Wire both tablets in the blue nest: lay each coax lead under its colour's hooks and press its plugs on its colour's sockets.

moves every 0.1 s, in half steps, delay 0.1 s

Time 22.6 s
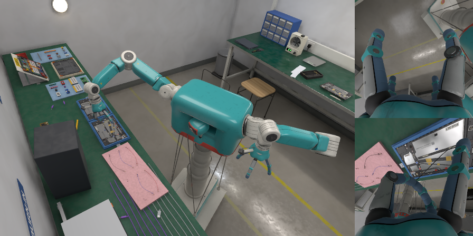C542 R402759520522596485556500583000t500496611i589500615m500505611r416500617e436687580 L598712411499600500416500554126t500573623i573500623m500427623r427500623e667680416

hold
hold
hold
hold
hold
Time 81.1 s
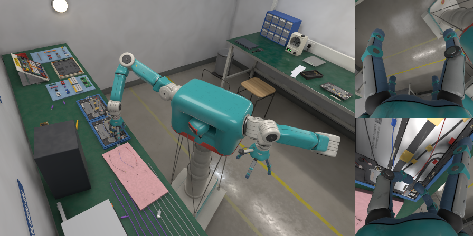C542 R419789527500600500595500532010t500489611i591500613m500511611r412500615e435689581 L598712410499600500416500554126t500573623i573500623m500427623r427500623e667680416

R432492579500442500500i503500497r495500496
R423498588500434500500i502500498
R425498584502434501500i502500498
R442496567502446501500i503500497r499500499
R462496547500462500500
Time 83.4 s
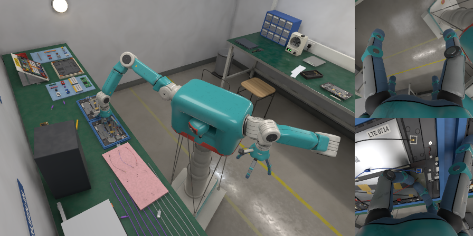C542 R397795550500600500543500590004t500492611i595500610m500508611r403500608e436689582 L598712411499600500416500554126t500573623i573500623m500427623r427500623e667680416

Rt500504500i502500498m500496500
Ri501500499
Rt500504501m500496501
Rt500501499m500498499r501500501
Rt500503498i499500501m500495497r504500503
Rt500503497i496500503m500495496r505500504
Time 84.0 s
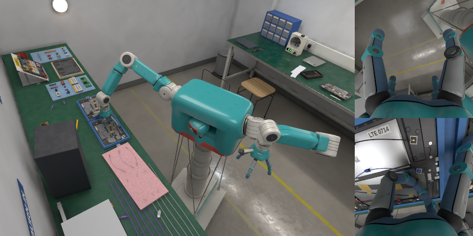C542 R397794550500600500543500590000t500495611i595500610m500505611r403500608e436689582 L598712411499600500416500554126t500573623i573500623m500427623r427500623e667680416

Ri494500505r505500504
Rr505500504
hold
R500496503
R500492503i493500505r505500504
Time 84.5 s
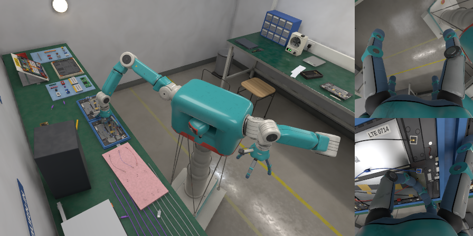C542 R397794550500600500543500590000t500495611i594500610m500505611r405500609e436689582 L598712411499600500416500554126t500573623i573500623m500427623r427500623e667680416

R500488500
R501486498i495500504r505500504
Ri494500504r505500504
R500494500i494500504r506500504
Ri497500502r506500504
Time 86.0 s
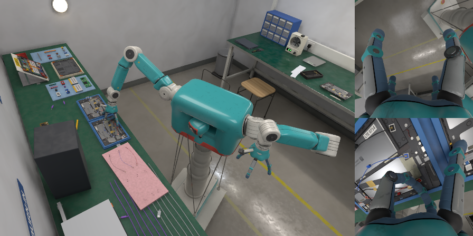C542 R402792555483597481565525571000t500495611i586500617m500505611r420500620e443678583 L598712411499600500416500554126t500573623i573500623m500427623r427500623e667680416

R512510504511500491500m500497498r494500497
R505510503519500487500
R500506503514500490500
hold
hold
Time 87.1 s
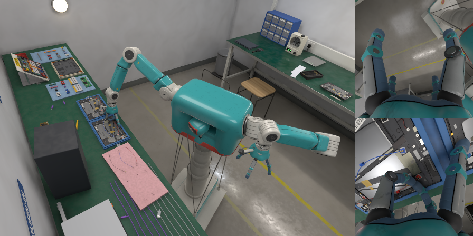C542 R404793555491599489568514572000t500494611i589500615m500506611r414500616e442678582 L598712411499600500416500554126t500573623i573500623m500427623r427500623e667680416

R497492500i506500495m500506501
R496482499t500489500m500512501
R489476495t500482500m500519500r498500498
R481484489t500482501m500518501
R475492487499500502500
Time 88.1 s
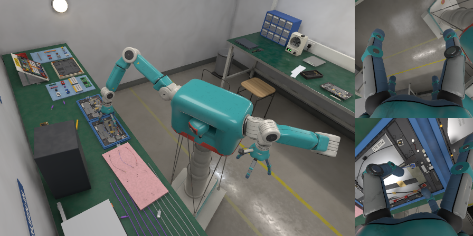C542 R397790551489599489567515572050t500468612i596500609m500531612r404500608e441680582 L598712411499600500416500554126t500573623i573500623m500427623r427500623e667680416

hold
R502502501
R502510501
R500518503
R500520503
R502520501
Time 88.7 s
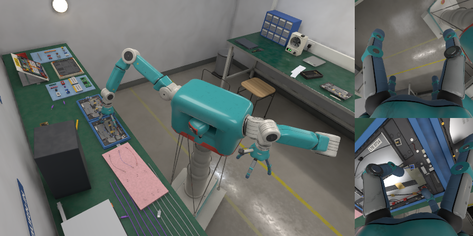C542 R397792552489599489567515572049t500468612i596500609m500530610r404500608e440681582 L598712411499600500416500554126t500573623i573500623m500427623r427500623e667680416

R502526501m500503503
R500526500m500504506
R498522499m500507509
Rm500509511
Rm500511512
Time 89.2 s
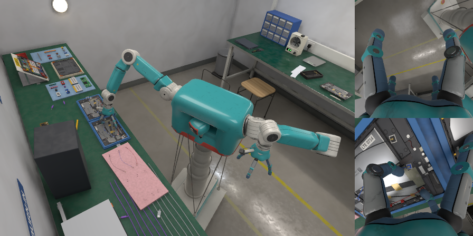C542 R398794552490599490568514572045t500468612i596500609m500526605r404500608e439683582 L598712411499600500416499554126t500573623i573500623m500427623r427500623e667680416

Rm500513513
R495516497m500515513
R497502498m500516514
R501482498496502502500m500517513
R513474489498526499500
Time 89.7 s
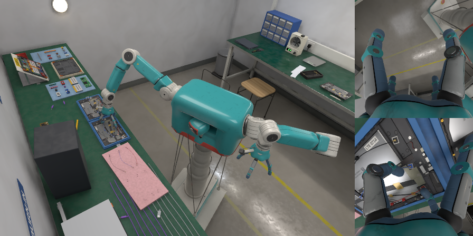C542 R398792552490599490568515572047t500468612i596500609m500529612r404500608e439682582 L598712410499600500416500554126t500573623i573500623m500427623r427500623e667680416

R525472476499556494500m500513506
R530476465501572496500m500498497
R531488460500576497500m500491494
R529496459500578497500m500491494e491494474
R529498459501580498500e489496470
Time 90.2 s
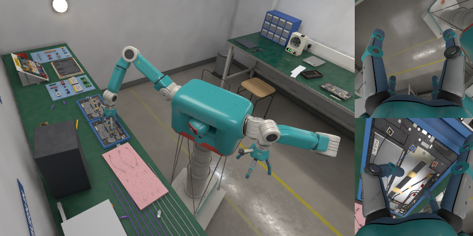C542 R404788544489599496596511526054t500468612i596500609m500535615r404500608e441676578 L598712410499600500416500554126t500573623i573500623m500427623r427500623e667680416

R532498459503584500500e487504476
R533498457502586501500m500499499
R533498457500588503500
R536500457502590504500
R529506462502576504500
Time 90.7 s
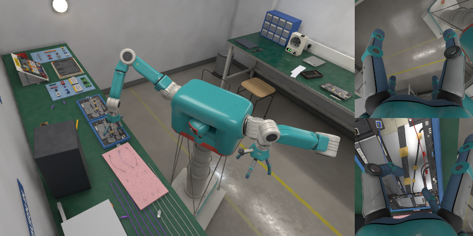C542 R413787533490599508586513451051t500468612i596500609m500532612r404500608e437679574 L598712411499600500416500554126t500573623i573500623m500427623r427500623e667680416

R521512473501558506500
R509510487499534504500
hold
hold
hold
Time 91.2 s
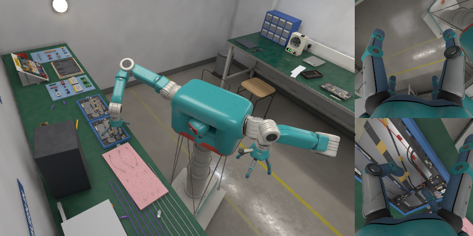C542 R417790528490599512563516424051t500468612i596500609m500532612r404500608e434702584 L598712410499600500416500554126t500573623i573500623m500427623r427500623e667680416

R497508500500500500500
R496516499
R498520499
R501520498
R502524501
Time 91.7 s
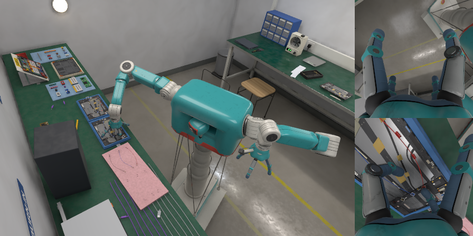C542 R416792527490599512563515424048t500468612i596500609m500529609r404500608e433707585 L598712410499600500416500554126t500573623i573500623m500427623r427500623e667680416

R500526503m500505505
R498522506m500508508
Rm500510510
Rm500513511
Rm500515512
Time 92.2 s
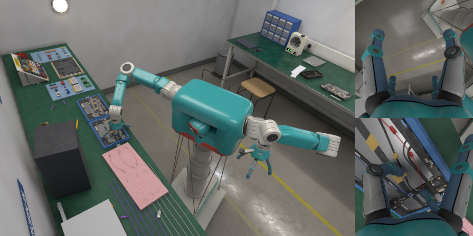C542 R417794526491599510563514424043t500468612i596500609m500524605r404500608e433711586 L598712411499600500416499554126t500573623i573500623m500427623r427500623e667680416

Rm500517513
Rm500519513e496502492
R496520509m500521513e491484481
Rm500522513e491484481
Re491492481
Rm500523512e494498488
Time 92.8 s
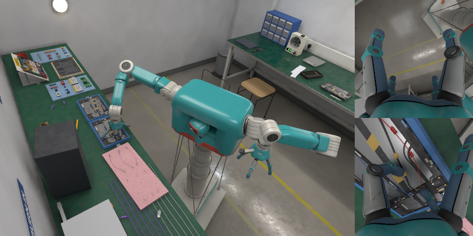C542 R417794526491599510563514424043t500468612i596500609m500525607r404500608e432705583 L598712411499600500416499554126t500573623i573500623m500427623r427500623e667680416

Rm500523512e494502488
Rm500523512
Rm500524512e493506490
hold
Rm500524511e493508490
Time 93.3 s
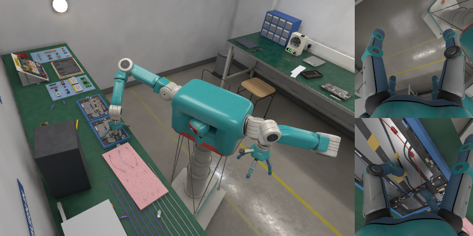C542 R417793526491599510563514424045t500468612i596500609m500526607r404500608e431700580 L598712411499600500416499554126t500573623i573500623m500427623r427500623e667680416

Rm500525511
Re493508490
Rm500525511
Rm500525511e492508487
R500516507t500506499m500505507
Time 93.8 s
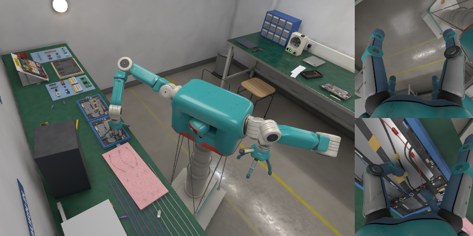C542 R417793526491599510563514424046t500468612i596500609m500527607r404500608e431697578 L598712411499600500416499554126t500573623i573500623m500427623r427500623e667680416

R500496507503502500500m500500505
R498466506500502497500m500499504
R500426503496500495500t500506500m500497502
R504394498492498494500m500495500
R506384495490496493500t500504500m500495500
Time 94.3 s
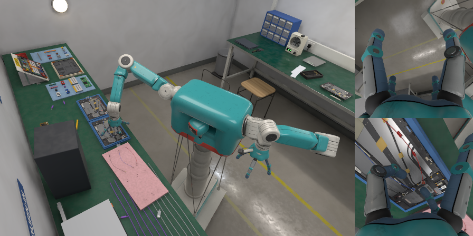C542 R416786527493599509563511423038t500475611i596500609m500526612r404500608e434691581 L597712411499600500416500554126t500573623i573500623m500427623r427500623e667680416

R516390482491482491500t500503500m500495500
R534408456493458490500t500503500m500495500
R553436432496436492500t500503500m500495500
R565468416498420496500t500504500m500495500
R571490408498412499500t500504500m500494500
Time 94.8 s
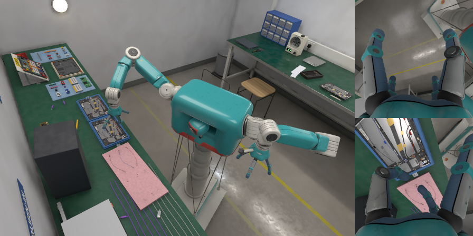C542 R424760517500600501583501444025t500481611i596500609m500519612r404500608e440684584 L598712411499600500416500554126t500573623i573500623m500427623r427500623e667680416

R573498405500408500500t500504500m500494500e435558422
R574498406500408500500t500504500m500494500
R574498406500408500500t500505499m500494499
R574500406500408500500t500505499
R573498405500410500500m500499500
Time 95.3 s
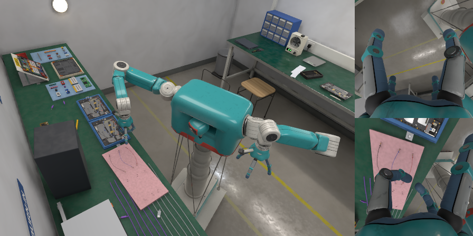C542 R443759492500600500596500527011t500487611i596500609m500511612r404500608e424699562 L598712411499600500416500554126t500573623i573500623m500427623r427500623e667680416

R573498407498410499500t500502499i499500501m500496498r502500502e489534367
R571500411498412499500t500501500i500500499m500499500r499500500e501522375
R563498422500422500500t500501500i499500500m500498499r500500501e509516391
R548498443500442500500t500501501i501500499m500501501r500500499
R530498465498464499500i502500498
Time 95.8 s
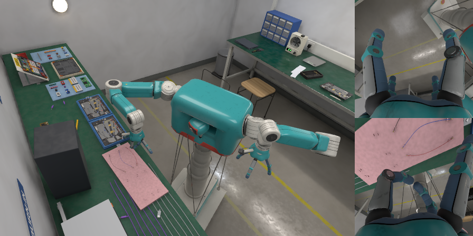C542 R462759468500600501547500588004t500491611i594500610m500508610r404500608e422708528 L598712410499600500416500554126t500573623i573500623m500427623r427500623e667679417

R512500486i502500498r499500499
R504498498500496500500i503500497r499500500
Ri502500498r500500501
Ri502500498r500500501
R499498502 B500500502
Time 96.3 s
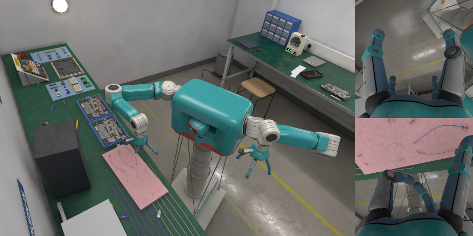C542 R466759463500600500531500595004t500491611i593500612m500508611r403500608e423709521 L598712410499600500416500554126t500573623i573500623m500427623r427500623e667679417

Ri502500498 B499500508
Ri502500498r499500499 B499500518
Ri504500496 B498500530
B497501541
R503498500 L503498502 B497502549
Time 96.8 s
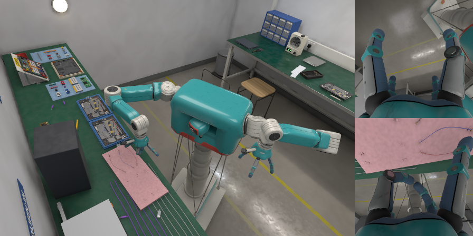C542 R468759459500600500527500596004t500491611i591500613m500508611r405500610e422709516 L602712413499600500414500550126t500573623i573500623m500427623r427500623e671679422

B497503557
B496504566
L502498501 B495506573
B495508578
R501498498 B495510583
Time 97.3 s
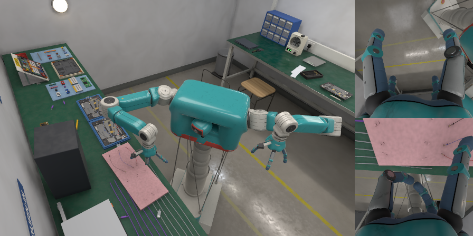C542 R482759442500600500504500600004t500491611i592500612m500508611r405500610e426709482 L623712428499600499404500529126t500573623i573500623m500427623r427500623e690680457

B496512586
B496514588
B496517585
B496519580
B496521575
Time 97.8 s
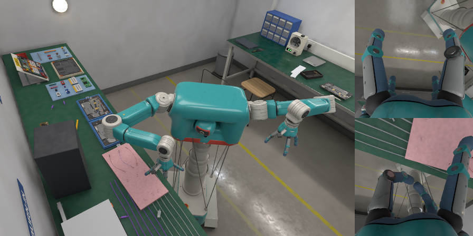C542 R502759425500600500478500598004t500491611i592500612m500508611r405500610e436709453 L642712449500600499400500503126t500573623i573500623m500427623r427500623e699680490

B496524567
B497526560
B497528550
R500498500 B496529535
B496531526
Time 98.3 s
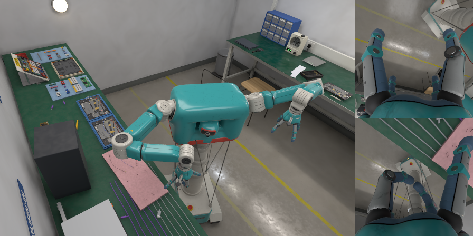C542 R525759414500600500455500589004t500491611i592500612m500508611r405500610e454709424 L655712471500600499402499479126t500573623i573500623m500427623r427500623e699680526

B497532522
L502498501 B497533509
R500498500 B492534496
R496498502 B483534494
B471531511
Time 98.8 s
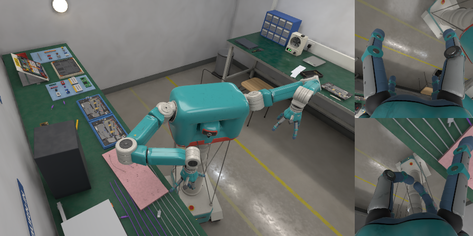C542 R525759414500600501454499589004t500491611i592500612m500508611r405500610e453709427 L655713472500600500402500478126t500573623i573500623m500427623r427500623e699679527

B462529518
B454528517
B446527515
B439526513
B434525512
